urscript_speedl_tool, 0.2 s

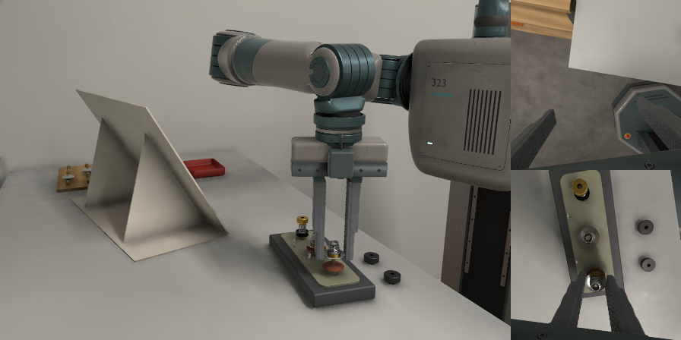R 112 294 637, 0 100 0, 100 1 -5, 31. L 403 164 466, 0 100 0, -62 0 79, 128. Base. Camera 361, 0 26 97, 100 1 0

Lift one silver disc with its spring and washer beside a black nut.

speedl(in_tool([0.003, -0.002, -0.050, 0.00, 0.00, 0.00]), a=5) # right
rq_move(252) # right
speedl(in_tool([0.000, 0.000, 0.000, 0.00, 0.00, 0.00]), a=5) # left
rq_move(0) # left
set_base([0.000, 0.000, 0.00])
